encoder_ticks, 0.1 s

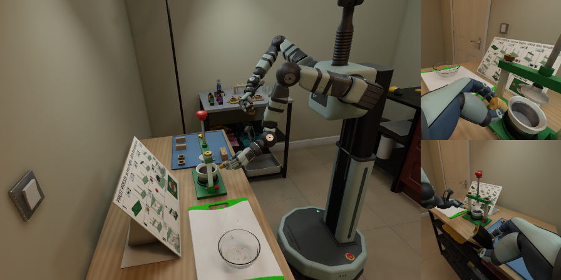R joints 155 56 -5 127 -12 -12 -37, 422 -184 1057, -14 66 -73, 96 28 7, 11, tips 13 23 105, 12 55 106, 6 38 53, -8 36 48. L joints 114 -10 13 105 49 46 115, 600 178 967, 77 -35 -52, -42 -91 0, 22, tips 13 -22 104, 20 -56 106, 5 -57 105, -8 -34 53. Torso joints 794. Base. Camera 720 1055 1529, -5 -89 -45, -99 10 -7
3810,2686,1994,3494,1914,1911,1627,11,13,23,105,12,55,106,6,38,53,-8,36,48,3341,1939,2200,3247,2607,2574,3358,22,13,-22,104,20,-56,106,5,-57,105,-8,-34,53,794,0,0,2048

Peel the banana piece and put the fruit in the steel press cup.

3810,2686,1993,3494,1914,1911,1627,0,13,32,103,14,45,104,6,37,53,-8,36,48,3341,1939,2200,3248,2607,2574,3358,19,13,-24,104,20,-55,105,5,-57,105,-8,-34,54,794,0,0,2048
